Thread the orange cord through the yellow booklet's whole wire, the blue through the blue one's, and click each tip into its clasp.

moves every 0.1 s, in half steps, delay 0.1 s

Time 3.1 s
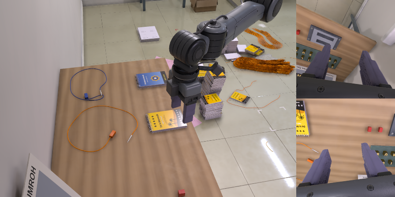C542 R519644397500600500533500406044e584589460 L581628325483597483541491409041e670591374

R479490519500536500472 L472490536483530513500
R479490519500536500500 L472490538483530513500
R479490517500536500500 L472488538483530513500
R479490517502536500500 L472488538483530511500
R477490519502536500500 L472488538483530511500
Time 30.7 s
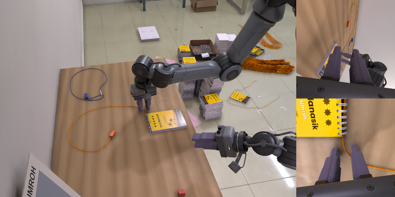C542 R491708467500600500409500458017e575666484 L534682403413534535468406513021e661650342

R500506500500488500500
R500510500
R500508500
hold
R500502500500500500483
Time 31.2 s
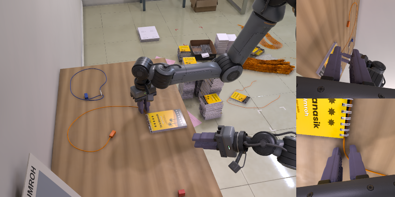C542 R491709467500600500412500453017e576666484 L534682403413534535468406513021e661650342

hold
hold
hold
hold
hold
R500502500500502500500
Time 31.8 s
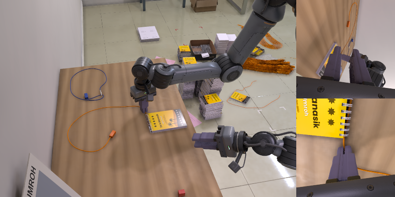C542 R491709467500600500412500453001e576666484 L534682403413534535468406513021e661650342

R502500500500516500500
R502498500500530500500
R504498496500538500500
R505498490500536500500
R507498482500522500500
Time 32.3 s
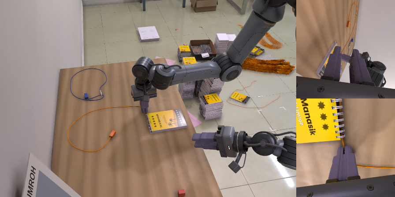C542 R492708465500600500402500479001e575666485 L534682403413534535468406513021e661650342

R505500480500506500517
R503500488500500500500
hold
R500500500
hold
